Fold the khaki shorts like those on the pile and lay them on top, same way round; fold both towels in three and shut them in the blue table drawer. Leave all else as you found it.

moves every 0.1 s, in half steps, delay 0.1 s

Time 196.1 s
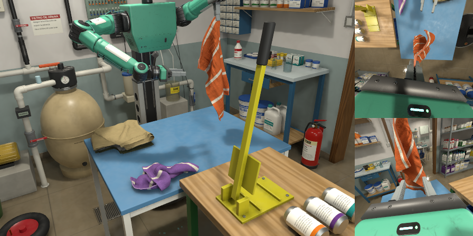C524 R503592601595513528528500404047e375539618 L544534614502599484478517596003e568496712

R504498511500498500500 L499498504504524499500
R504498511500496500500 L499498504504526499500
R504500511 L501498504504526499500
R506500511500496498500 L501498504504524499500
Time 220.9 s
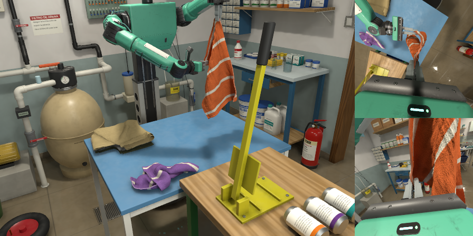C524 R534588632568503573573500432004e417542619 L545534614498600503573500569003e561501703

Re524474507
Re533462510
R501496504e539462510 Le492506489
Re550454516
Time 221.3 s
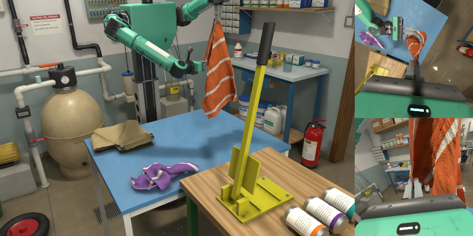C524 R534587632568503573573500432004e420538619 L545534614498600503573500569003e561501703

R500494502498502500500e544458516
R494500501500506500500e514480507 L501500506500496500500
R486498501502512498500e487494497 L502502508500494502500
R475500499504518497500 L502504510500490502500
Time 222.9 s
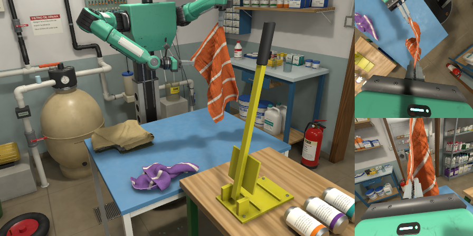C524 R515586625597512522523500403004e383525618 L548541619490599504541500591003e569504708

R476486484489516518500 L506510511501482504500
R479486486488514521500 L504510509500482502500
R479484486486512521500e475476509 L504510511500480502500
R479482486486510521500 L504510511501482504500
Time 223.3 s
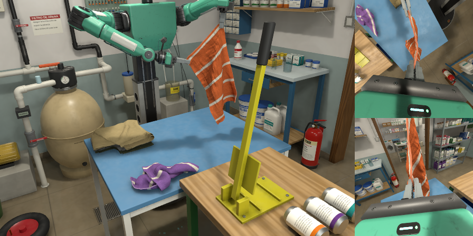C524 R510584622596525511513494401004e376522620 L550543620488599504530500595003e571506710

R480482484484508522500 L506510511501482504500
R485482485484506524500e485494505 L506508509501482504500
R487482484484504524500e491490504 L504508509501482504500
R489482486486504523500e505470505 L504508509501482504500
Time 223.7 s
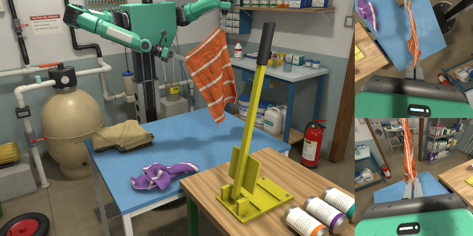C524 R506580617591541501508485401004e370520621 L551546622485599503517500599003e574507712

R491480487486502523500e518452507 L506508511500484502500
R493478487487500525500 L506508511500484502500
R493478487487498525500e515474503 L504508511499482504500
R491480487489498527500e516484501 L504508509499482504500
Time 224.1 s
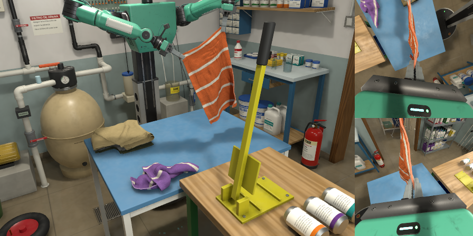C524 R504576613582556495510477403004e371512623 L552548623482598501505500600003e576508715

R493482487489498527500 L504508509500484502500
R495478487491496526500 L504508509500484502500
R496478489491494526500 L504510509499484504500
R498478488493494526500 L504508509499482504500e508504509
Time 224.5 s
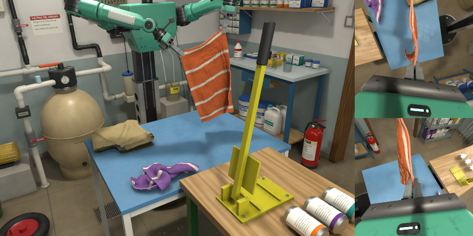C524 R502572609568573492519472406004e376505624 L553550625480598498491500600003e580510718

R500476490495494526500 L504508511498482502500e508504509
R500478490497492527500 L504508511498482502500e508504509
R500478490499492527500 L504508509499482504500
R504476489501492524500 L504508509499482504500
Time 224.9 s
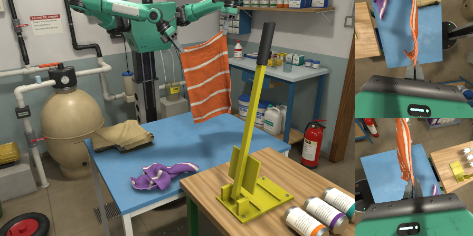C524 R502568606555583492528473408004e381502625 L554553626478597495479500598003e582510721

R504476491505492524500 L504510509498482502500
R502476491509490525500 L506510511500482502500
R504474491511490524500 L504510509498482502500
R504476491512490520500 L504510509499482504500
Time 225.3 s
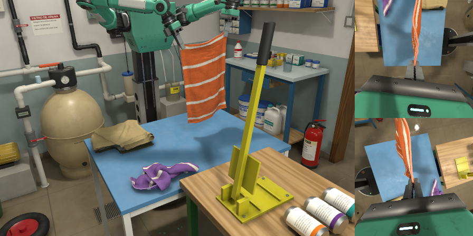C524 R503562603537593500540484410004e393499625 L555555628476597491465500594003e586511725

R505476493516490517500 L504510509499480504500
R503480493513490514500 L502508510498484502500
R501484496510494510500 L502504508498488500500
R500490498505496505500
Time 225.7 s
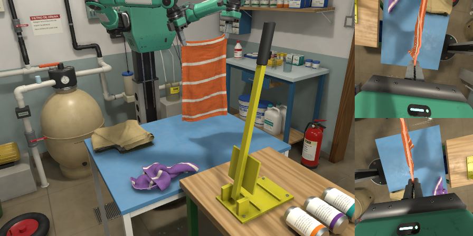C524 R505559601526596510547497412004e400500624 L556557629476596488454500589003e588513728

L496498503
R496498503500500500500
hold
hold
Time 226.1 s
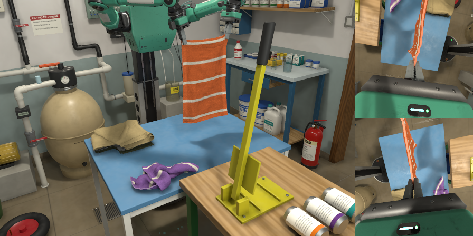C524 R505557601524596513548500412004e402500624 L556558629476596487452500588003e588513729

hold
hold
L496498501
hold
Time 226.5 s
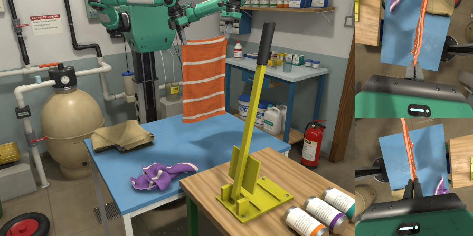C524 R505557601524596513548500412004e402500624 L556558629476596487452500588003e588513728

hold
hold
hold
hold
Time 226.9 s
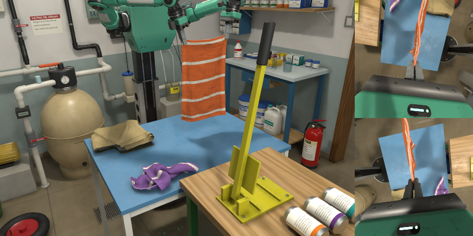C524 R505557601524596513548500412004e402500624 L556558629476596487452500588003e588513728

hold
hold
hold
hold
